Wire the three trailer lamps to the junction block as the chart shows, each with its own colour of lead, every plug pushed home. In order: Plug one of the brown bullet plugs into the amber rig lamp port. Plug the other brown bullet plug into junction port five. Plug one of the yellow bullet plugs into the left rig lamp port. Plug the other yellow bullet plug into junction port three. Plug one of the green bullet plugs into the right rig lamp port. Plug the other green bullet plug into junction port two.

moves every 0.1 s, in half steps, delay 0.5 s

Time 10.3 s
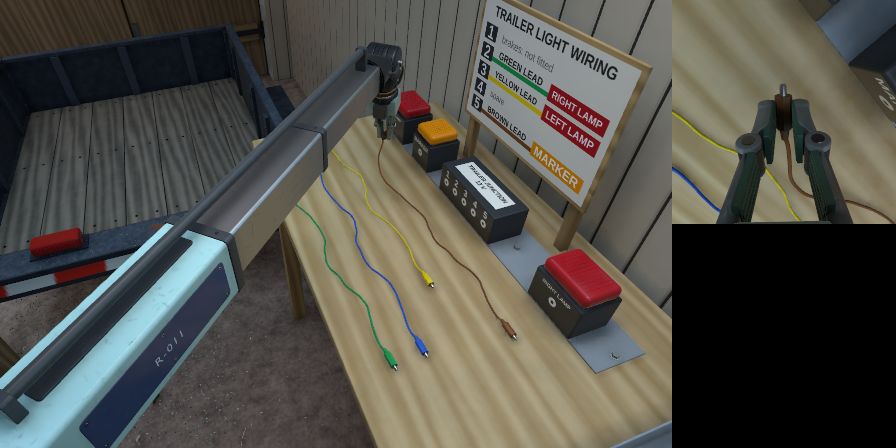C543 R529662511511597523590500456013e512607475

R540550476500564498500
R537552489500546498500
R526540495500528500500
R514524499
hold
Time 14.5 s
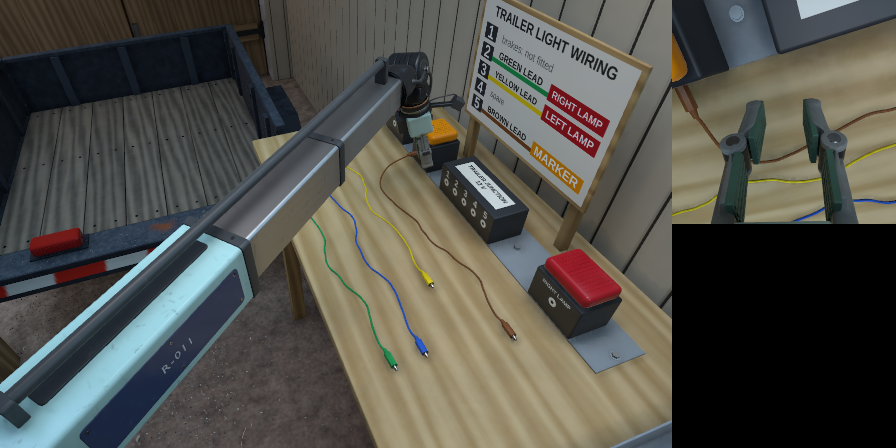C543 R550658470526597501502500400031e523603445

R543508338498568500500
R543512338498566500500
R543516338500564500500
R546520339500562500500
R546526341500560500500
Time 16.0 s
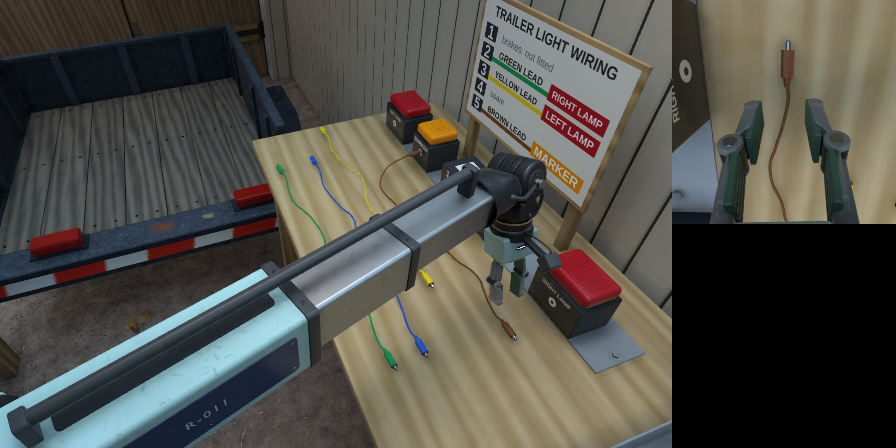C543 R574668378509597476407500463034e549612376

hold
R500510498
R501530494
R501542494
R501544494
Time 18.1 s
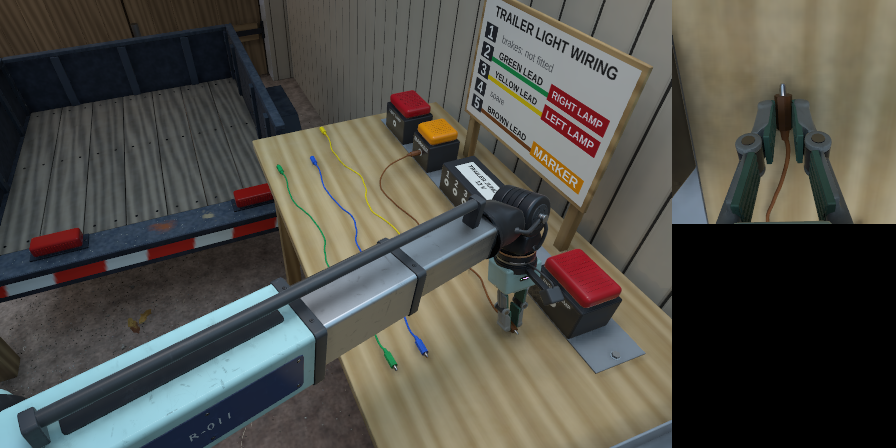C543 R575674374511597477409500459013e549617372

R472470615500414500500
R471486617500414500500
R473504619500414500500
R476520622500414500500
R482542621502416500500
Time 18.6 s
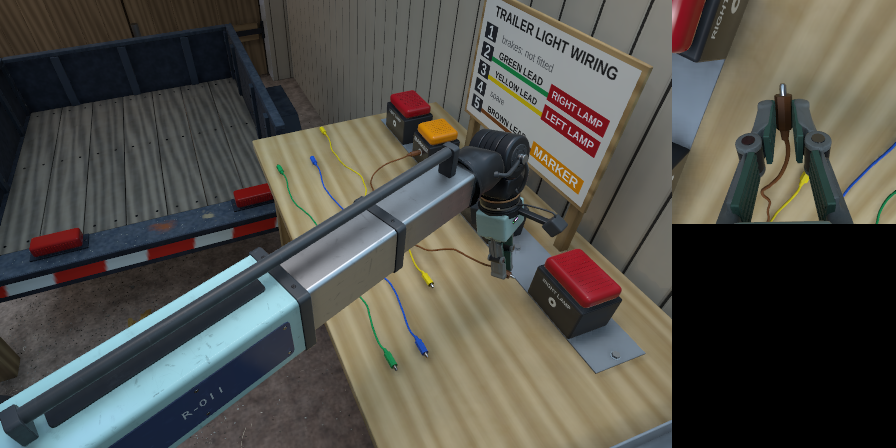C543 R571657389520597484439500421013e541603381

R491566618502420500500
R500582598502432500500
R509584570502450500500
R512568541500470500500
hold
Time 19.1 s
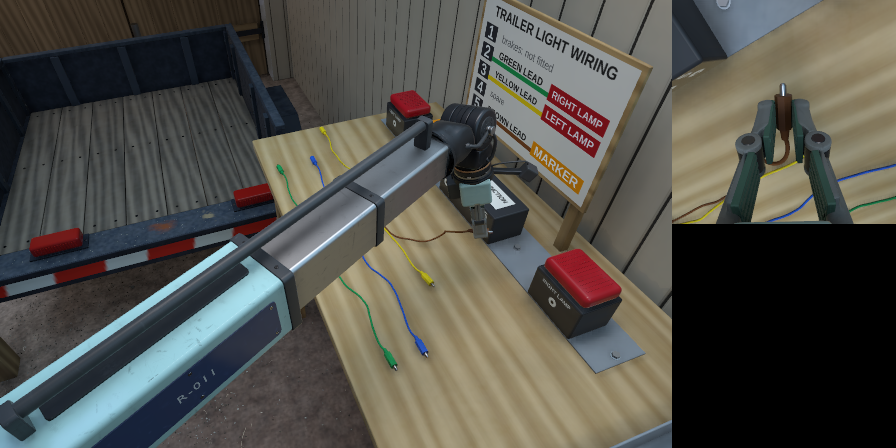C543 R566656413526597498494499400013e534601395

R505518505500494500500
hold
R500502500
hold
hold
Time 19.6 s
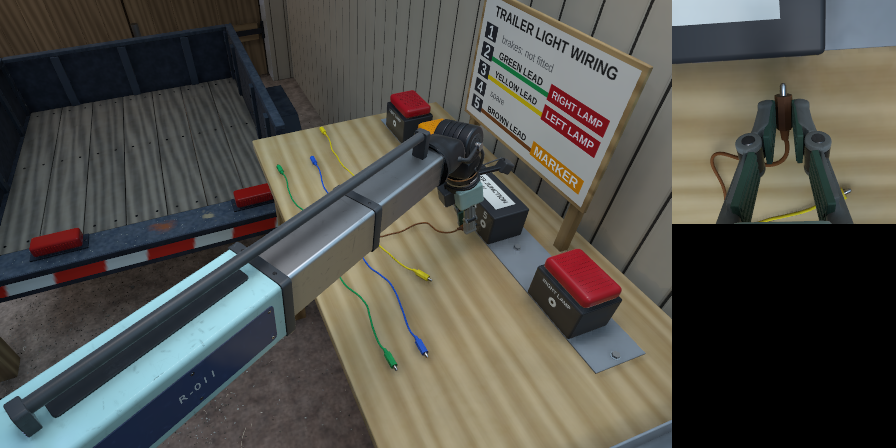C543 R566671430525597508533499406013e536615406

R509500504
R516500507
R520500509
R520500507
R520500507
R522500508
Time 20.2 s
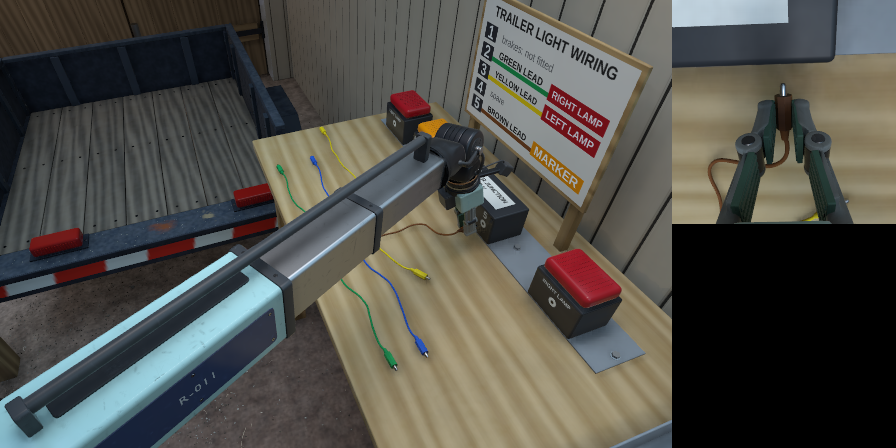C543 R567672430525597509534500406013e536615406

R524500510
R528500511
hold
hold
R504502501
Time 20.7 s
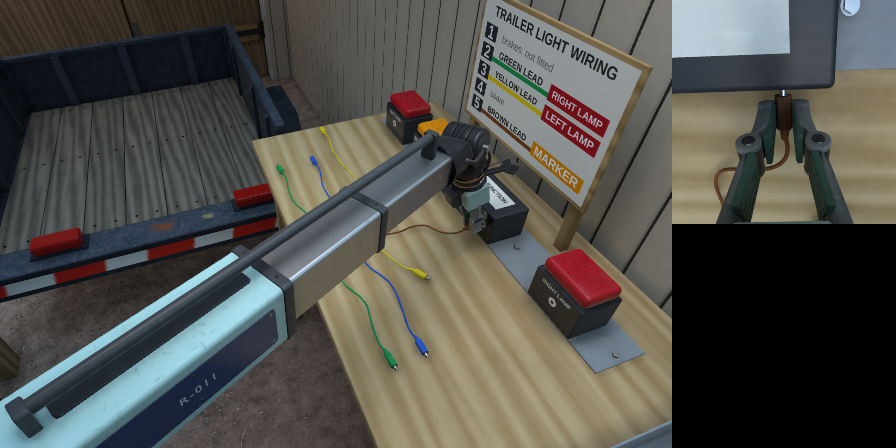C543 R570672431524597508534500406013e540615408

R496502499
hold
R496502499
hold
hold
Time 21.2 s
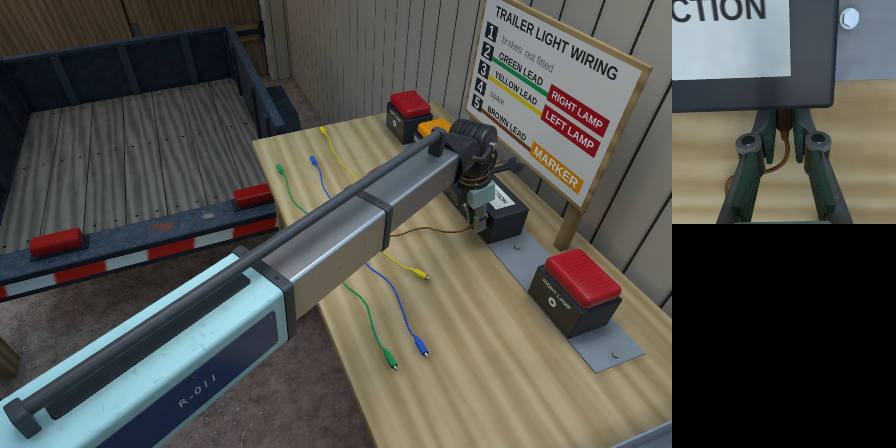C543 R572672432523597508534499406013e542615409

R496500499500500502515
hold
hold
hold
hold
hold
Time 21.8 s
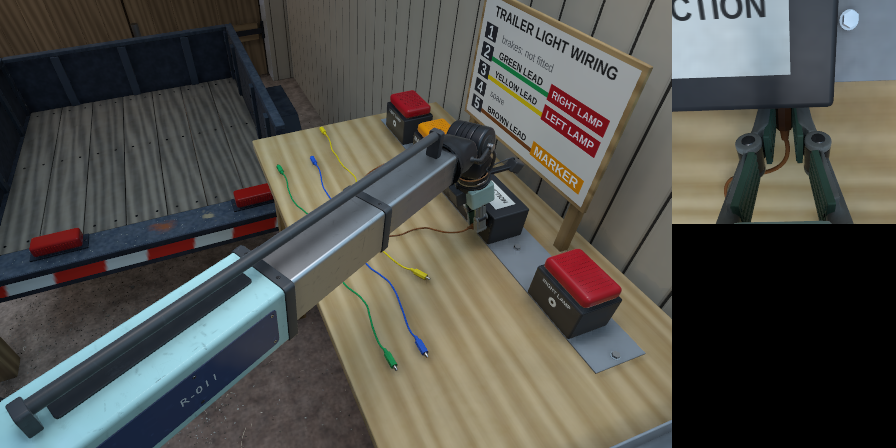C543 R572672432525596509534500406013e541615409

R500490500
R500470498
R484450513500496500500
R454438539500488498500
R426440573502478498500
R404452599501468496500
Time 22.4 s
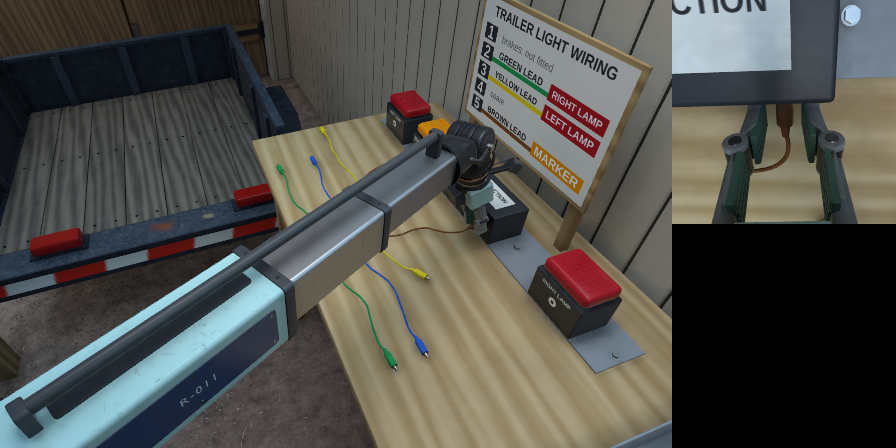C543 R572672432524597509534500406028e541615408

R397464614501460496500
R394476623501454496500
R395484627504448497503
R398488631504446497500
R398492633506442497500
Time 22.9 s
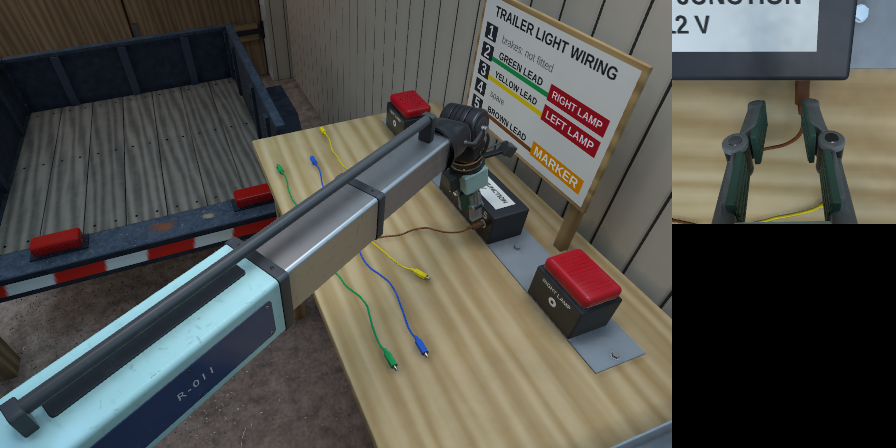C543 R564662439524596511541500409028e533606415

R399494635506442497500
R401498634506440497500
R401500634506438497500
R403504636506438497500
R403506636508438499500
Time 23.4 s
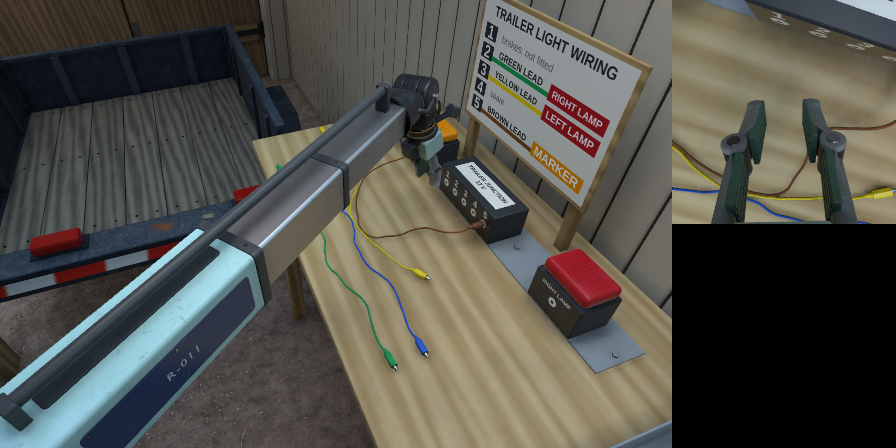C543 R544658463522596520569500427031e517603433

R405508635508438499503
R405510635508438501500
R407514635506440501500
R405518637506444501500
R407524637506446501500
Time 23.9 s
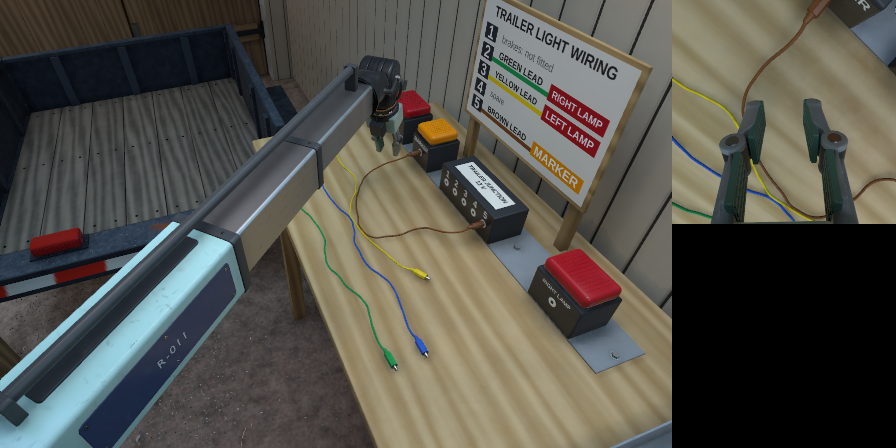C543 R524657491513594531592499462031e505604453

R409528637506448501500
R414534632506452501500
R419542623504458501500
R433550602504468501500
R449556576502478502500
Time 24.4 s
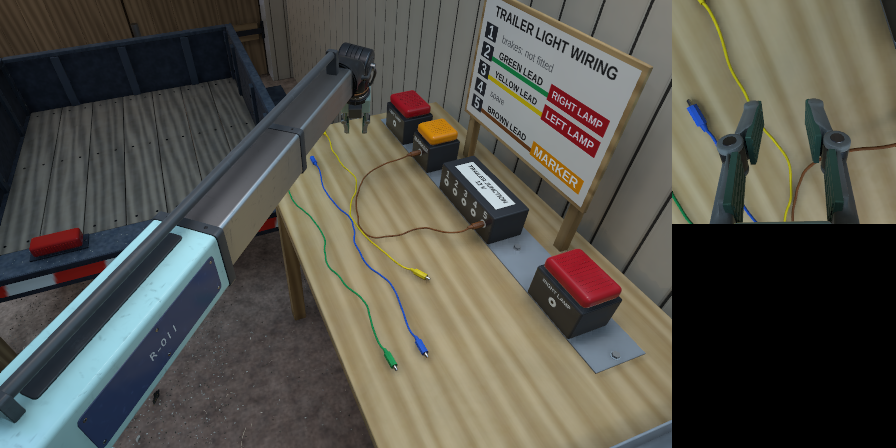C543 R507660515500593537600500499034e498606471

R470548548502486502500
hold
R494512509
hold
hold
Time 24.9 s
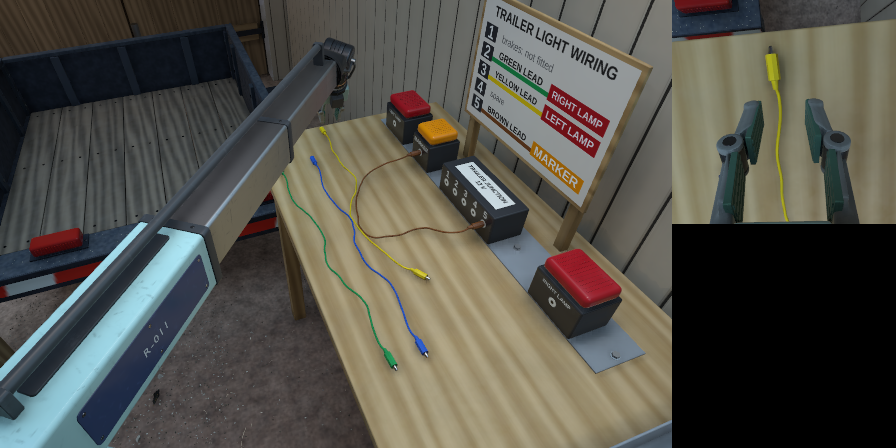C543 R489668543487592538595500532034e488616499

hold
R498520500
R498538502
R498548502
R498542502
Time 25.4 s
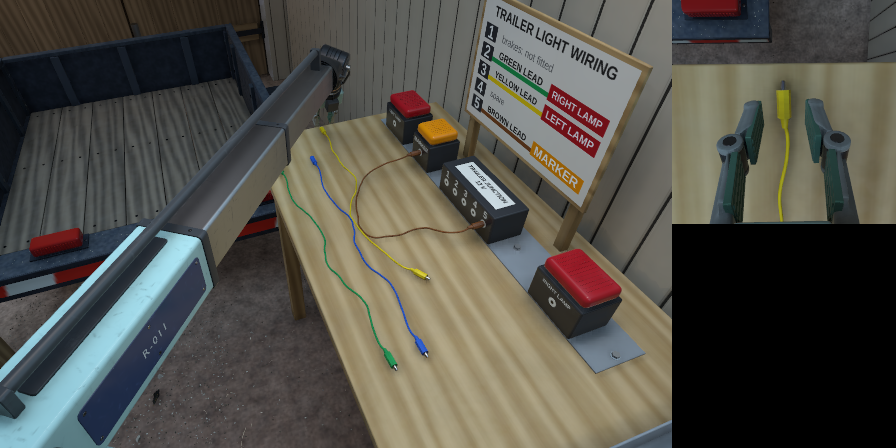C543 R486673547485591538593500536034e488619502

R500526502
R500514500500500498466
R500508500
hold
R500502500500500500500
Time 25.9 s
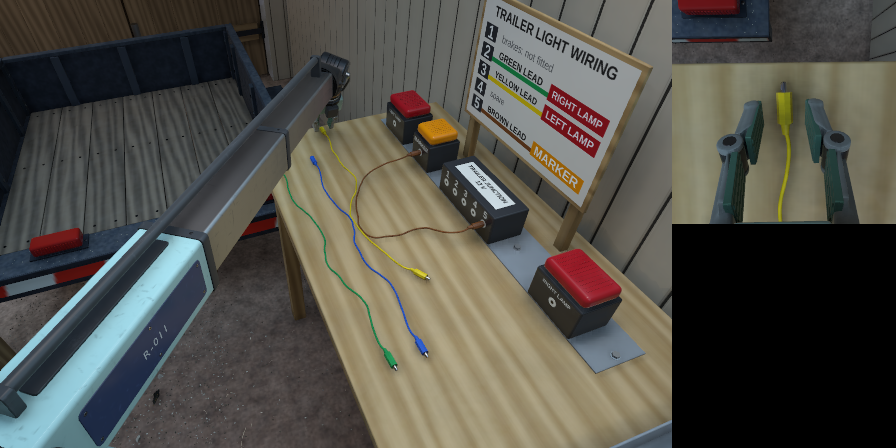C543 R486678548485591538593500536034e487624502

hold
hold
R502494500500502500500
R506462499498516502500
R513426496497534507500
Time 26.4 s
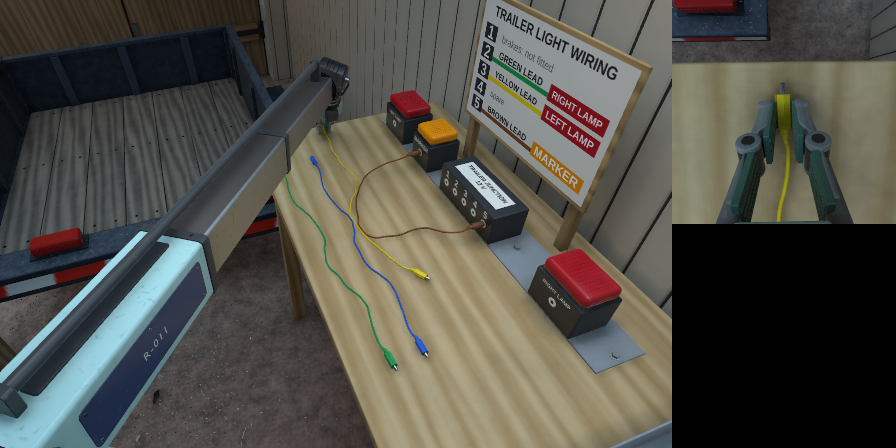C543 R485681548485591538593500536013e487627502

R524402489498554511500
R538402485498568513500
R551418480501578514500
R561432479501582514500
R569448475503582516500
R575462476505582515500
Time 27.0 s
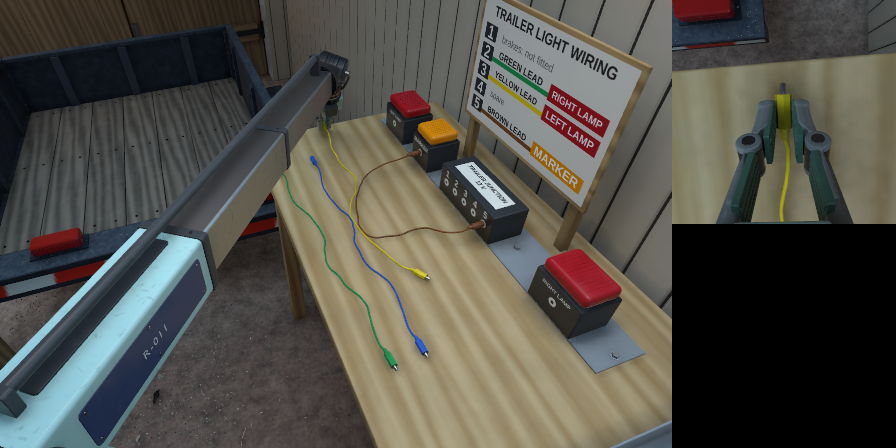C543 R487674547488591539596502527013e487623502

R581478475507584515500
R585492474506584513500
R587508474508584513500
R587524476510582510500
R588542480512582510500
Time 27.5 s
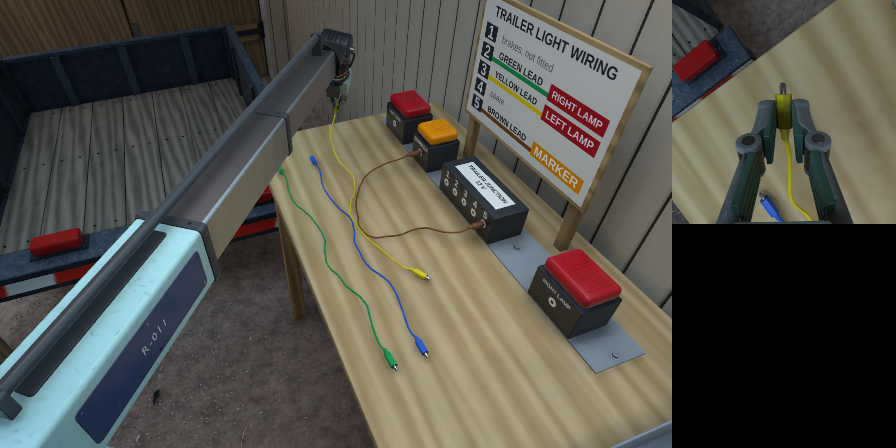C543 R499659543502591542594513468013e491607495

R585558486512580508500
R572566493511564506500
R555566498507546503500
R533548500504526501500
R516526501
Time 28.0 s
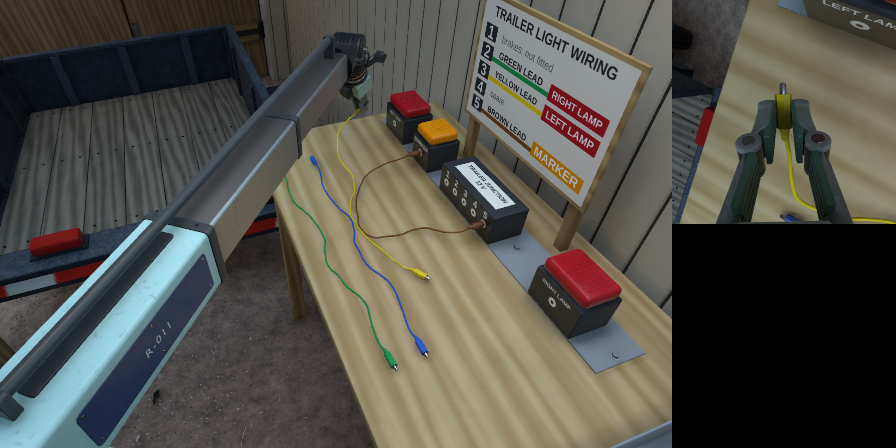C543 R516660538519589542560524424013e498609490

hold
hold
hold
hold
R509498504
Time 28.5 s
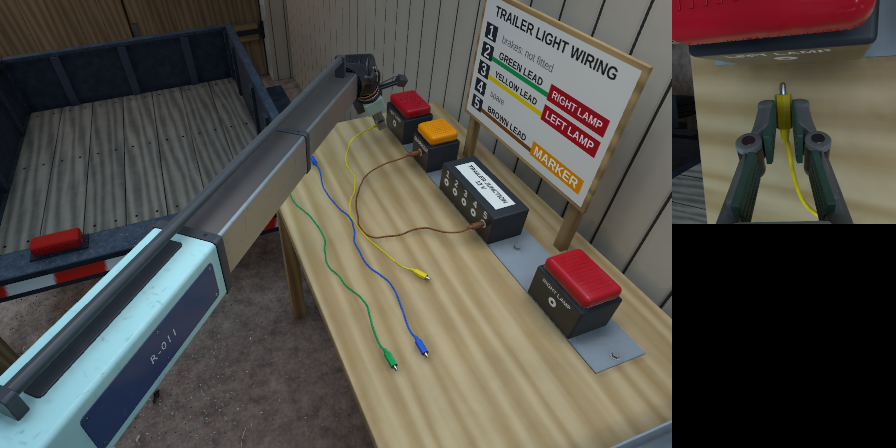C543 R527671537529587539533529410013e502620491

R518498507
R522498508
R520500507
R520500507
R521500506
R526500509
R528500511
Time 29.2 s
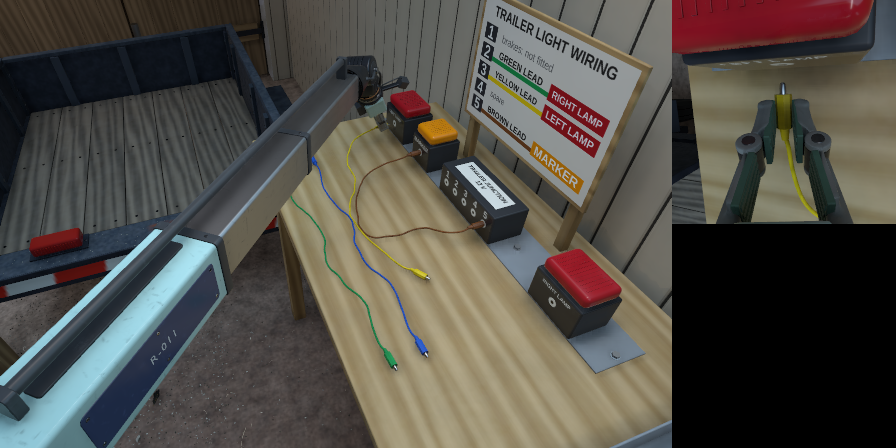C543 R529672538529587539532529410013e504620492

R524500510
hold
R505500503
R496500501
R494500499
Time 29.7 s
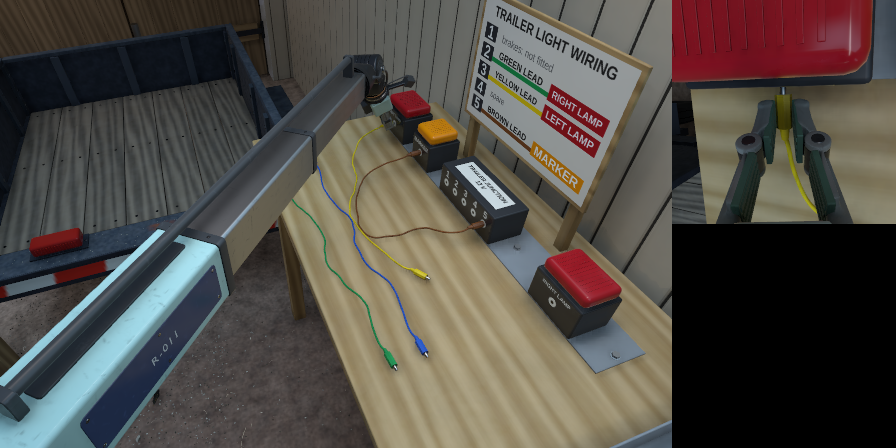C543 R532672539529588539532529410013e507620494

hold
hold
R498500498500500500515
hold
hold
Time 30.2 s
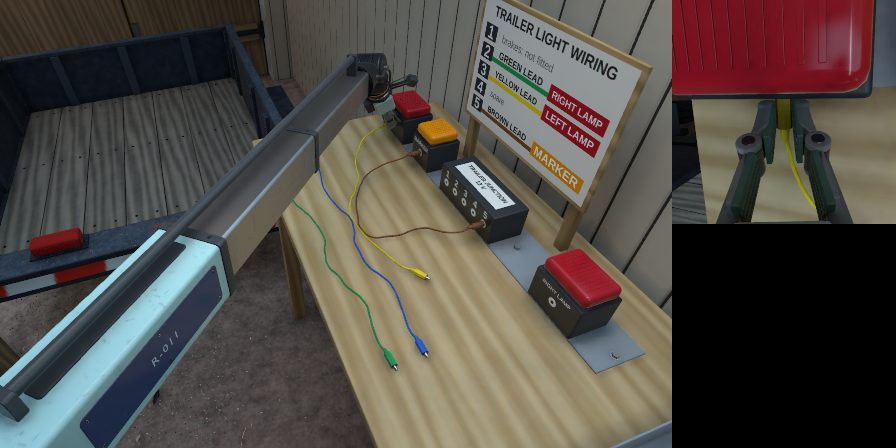C543 R533672539528588539532529410013e508620494

hold
R500498500
R501480494
R501462484
R495444450498506500500
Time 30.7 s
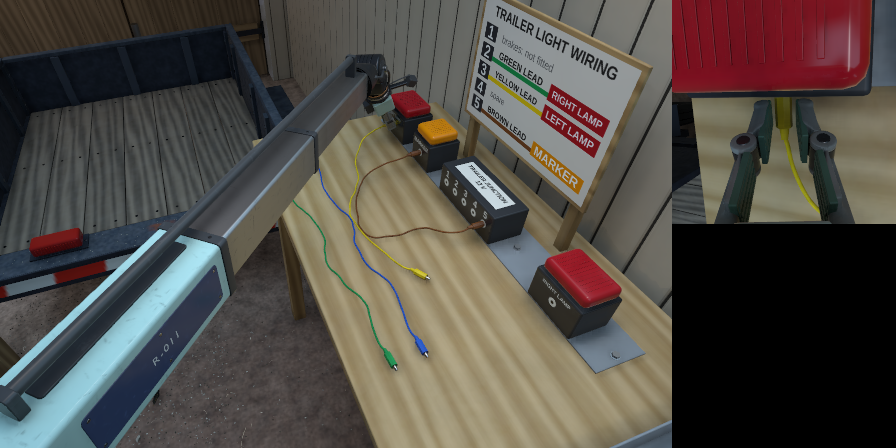C543 R533672539529587539532529410028e507620494

R490438412496512501500
R487444376494520501500
R489458354492526501500
R493472341490530502500
R499480338488534502503
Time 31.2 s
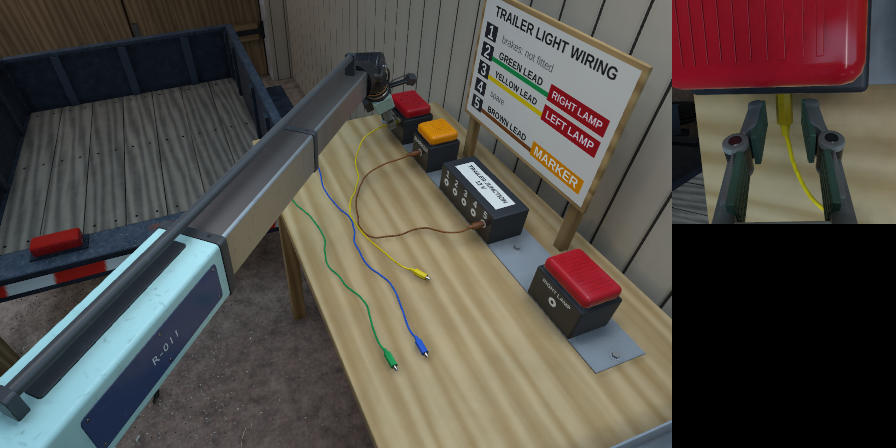C543 R533668538529587539532529410028e507616491

R502486333487536504500
R504492333487538504500
R506498332487540506500
R506500334487542506500
R508502334487544508500
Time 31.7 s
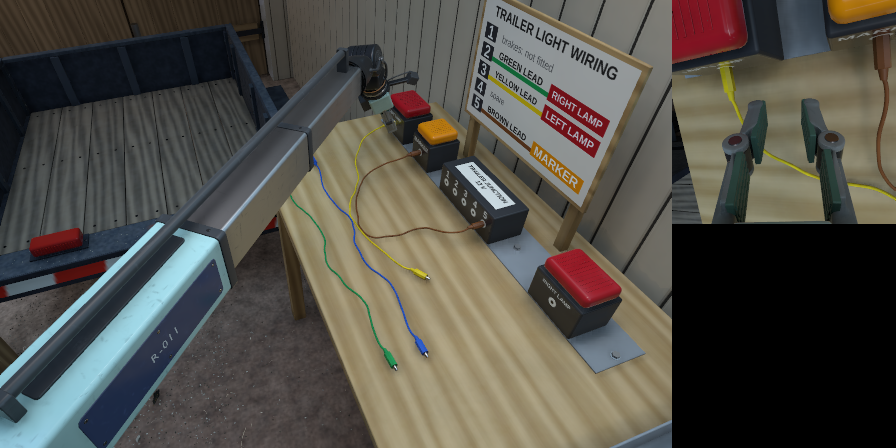C543 R531659512533589530518525405028e502607469

R510506333487544508500
R512508333488542510503
R512512335488542510500
R514516335488542510500
R514520335490540510500
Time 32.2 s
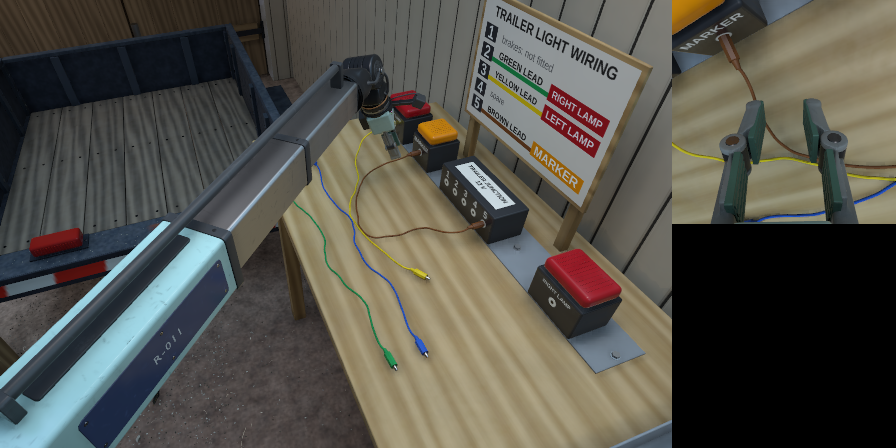C543 R532657478536593513491517402031e501605446

R515526337492538510500
R515530339492536510500
R515540349494532509500
R516546365495528507500
R511554396497520507500
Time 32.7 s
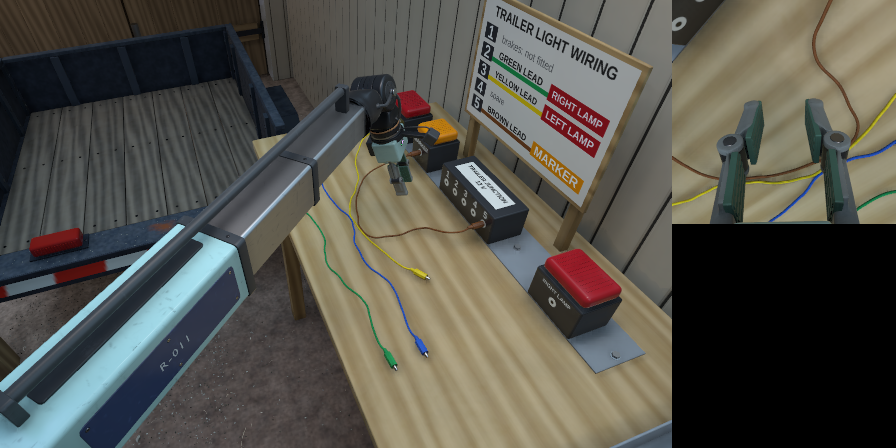C543 R534660445530595496461508408034e505606423

R507554428497514505500
R505540460
hold
hold
hold
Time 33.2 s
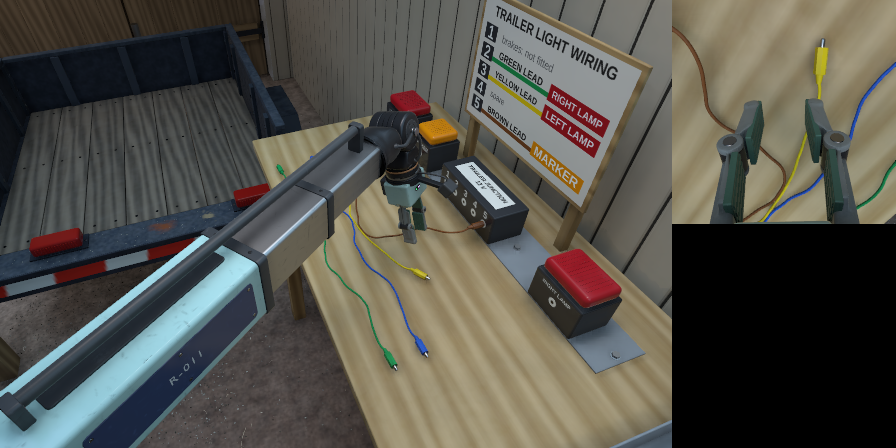C543 R537667414522596486441502419034e510612400

hold
R502520498
R503538495
R505546495
R503542495
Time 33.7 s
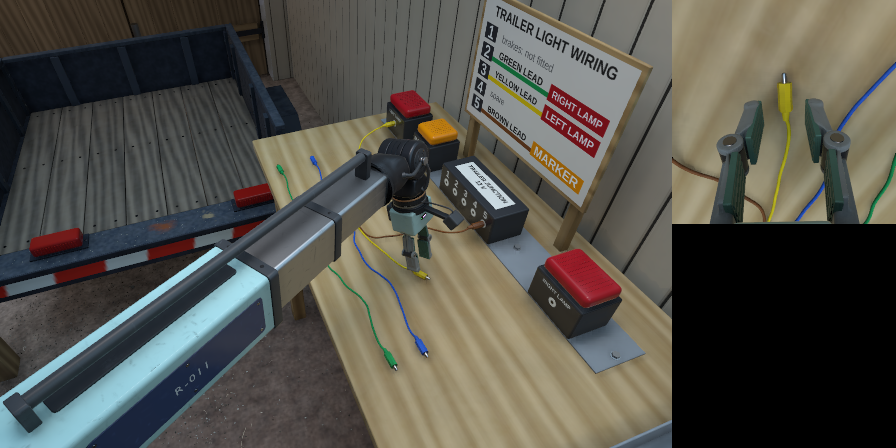C543 R538673407520597484438500422034e512616397

R502528498
R500516500500500500466
hold
hold
hold
hold
